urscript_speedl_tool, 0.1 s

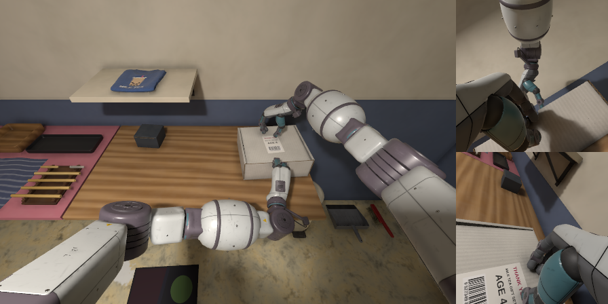R 202 600 784, -1 100 1, -83 -2 56, 35, tips 21 31 153, 30 86 154, 6 86 154. L 208 638 569, 9 52 85, -6 85 -52, 14, tips 21 -41 153, 30 -76 155, 6 -75 155. Base. Head 0 43. Camera 1504, 0 68 73, 100 0 0

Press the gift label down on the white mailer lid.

speedl(in_tool([-0.010, -0.028, -0.080, -0.03, -0.02, 0.07]), a=5) # right
rq_move(139) # right
set_thumb([0.000, -0.050, 0.000]) # right
set_index([0.000, 0.034, 0.000]) # right
set_middle([0.000, 0.059, 0.000]) # right
speedl(in_tool([0.000, 0.000, 0.000, 0.00, 0.00, 0.00]), a=5) # left
rq_move(224) # left
set_thumb([0.000, 0.000, 0.000]) # left
set_index([0.000, 0.000, 0.000]) # left
set_middle([0.000, 0.000, 0.000]) # left
set_base([0.000, 0.000, 0.00])
set_head([0.00, 0.00])
